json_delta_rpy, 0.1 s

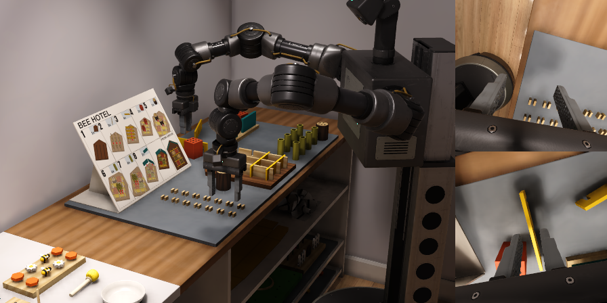R 639 -424 841, 0 0 -100, -53 -85 0, 26. L 540 241 884, 0 0 -100, 86 -52 0, 68. Base. Camera 657 1949 1681, -7 -93 -36, -100 7 0

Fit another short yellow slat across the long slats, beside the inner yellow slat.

{"right": {"position": {"x": 3.1, "y": -1.3, "z": -7.6}}}
